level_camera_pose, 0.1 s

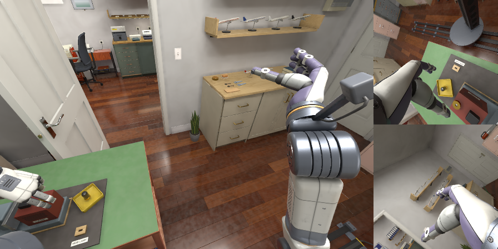R 210 114 363, -42 -17 89, 90 -20 38, 96, tips 15 -12 123, 21 106 124, 4 106 125, -13 107 122, -28 104 102. L -508 503 233, -29 93 23, -94 -32 11, 96, tips 15 12 123, 24 -106 124, 6 -106 125, -10 -40 66, -21 -39 59. Base. Camera 778, 0 63 77, 100 0 0
R553528341458483589590480538096t500500500i500500500m500500500r500500500l500500500 L373626308471593523406468511096t500500500i500500500m500500500r500500500l500500500 B500500500

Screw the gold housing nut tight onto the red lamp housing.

done
